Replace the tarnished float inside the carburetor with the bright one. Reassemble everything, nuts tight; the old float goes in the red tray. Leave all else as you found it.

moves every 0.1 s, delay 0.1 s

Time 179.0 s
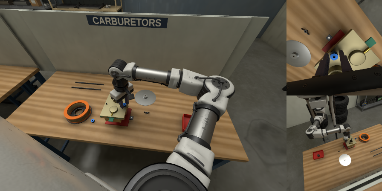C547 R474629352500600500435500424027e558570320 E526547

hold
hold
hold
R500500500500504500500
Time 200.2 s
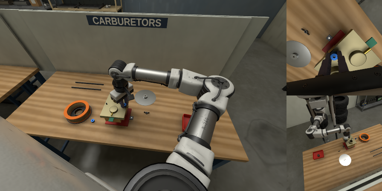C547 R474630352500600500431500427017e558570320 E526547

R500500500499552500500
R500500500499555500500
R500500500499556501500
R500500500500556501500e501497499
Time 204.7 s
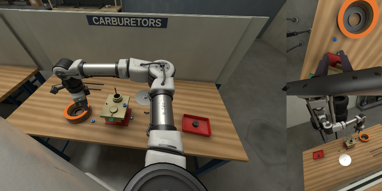C547 R424627346501600500445500584030e514565336 E526547

R498550501501448501500
R500549501501450500500
R501541500500462500500
R500531500500475500500
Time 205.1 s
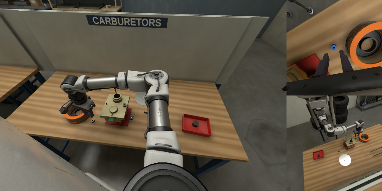C547 R423646346500600500404500528030e511576337 E526547

R500517500500488500500
hold
hold
hold
R500508501
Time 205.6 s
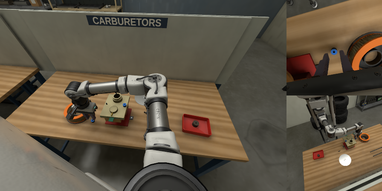C547 R423652346500600500401500513030e511580337 E526547

R500516501
R500518500
R500513500
R500508500
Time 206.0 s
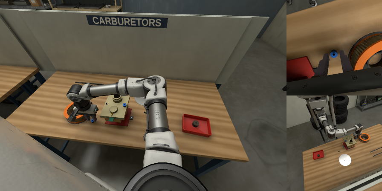C547 R423658346500600500401500513030e510583337 E526547

R500504500
R500502500
hold
hold
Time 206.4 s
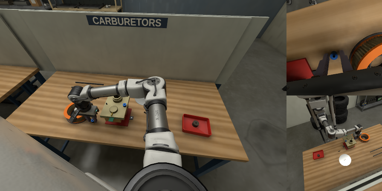C547 R423660346500600500401500513030e510584337 E526547

R500500500500500500470
hold
hold
hold
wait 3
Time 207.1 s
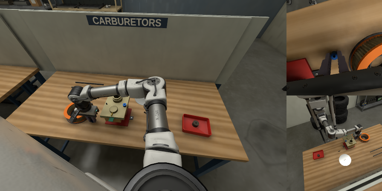C547 R423660346500600500401500513017e510584337 E526547

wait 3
R500486500500497500500e502497500
R500471500500494500500
R500457500500489500500
R500450499500485500500
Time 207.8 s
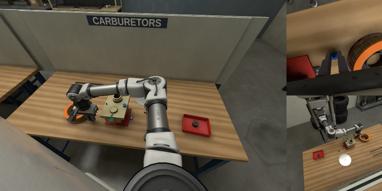C547 R423653346500600500400500508017e511580337 E526547

R500445499500483500500
R500445499500482500500
R500445500500482500500
R500445500500483500500
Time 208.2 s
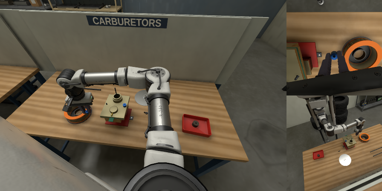C547 R422631346500600500401500483017e512569337 E526547

R500445500500483500500
R501446499500483500500
R505447501500482500500
R512451504500482500500
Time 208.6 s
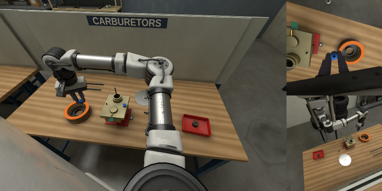C547 R423611346500600500407500463017e511561335 E526547

R526470510500483500500
R539493515500483500500
R545515518500483499500
R543527517500483499500
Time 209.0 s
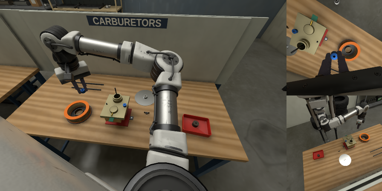C547 R435598351499600500421500439017e523558333 E526547

R534538514500483500500
R525544510500483500500
R514540506501487500500
R506531502501491500500
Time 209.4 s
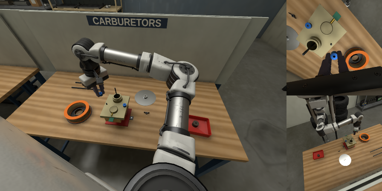C547 R447612355500600499436499423017e532566332 E526547

R502517500500495500500
hold
hold
hold
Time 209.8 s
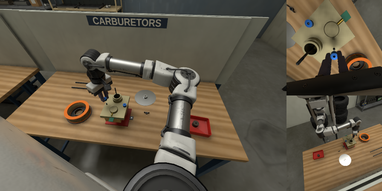C547 R448620355500600500443500418017e535570332 E526547

R499508501
R498516501
R498518501
R499514501
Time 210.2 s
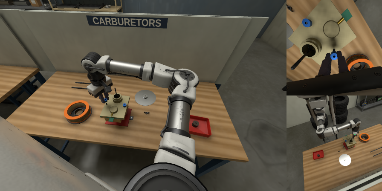C547 R448625356500600500443499418017e534573332 E526547

R500510500
R501508500
R500507500
R500509500
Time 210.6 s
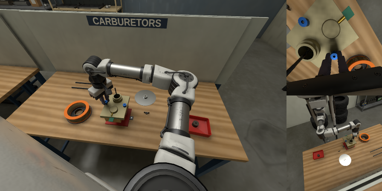C547 R448627356499600500443500418017e534574333 E526547

R500510500
hold
hold
R500503500
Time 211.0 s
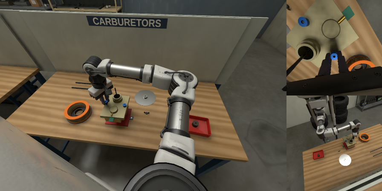C547 R448627356499600500443500418017e534574333 E526547

R500497500
R500496500
hold
hold
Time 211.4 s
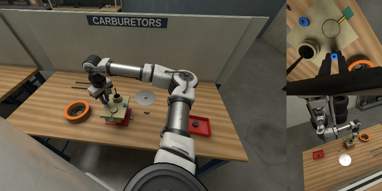C547 R448626356500600500443499418017e534573332 E526547

hold
R501500499
R502501498
hold
R501502500
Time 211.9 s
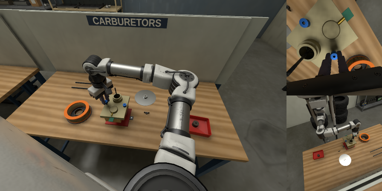C547 R448626356500600500443500418017e535573332 E526547

R500503500
R500505500
R500506500
R500507500
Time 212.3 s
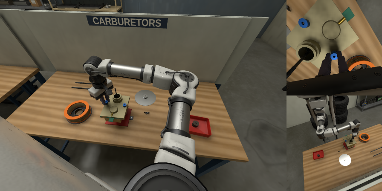C547 R448627356499600500443500418017e535574332 E526547

R500508500500500499500
hold
hold
R501501500500524500500e500503500
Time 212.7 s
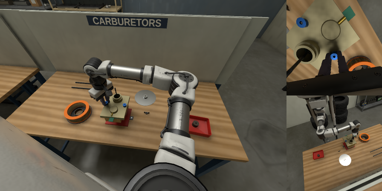C547 R448629356500600500443500418017e535574332 E526547

R501501500499547500500
R501501500499559500500
R500501500499560500500
R500501500499560500500
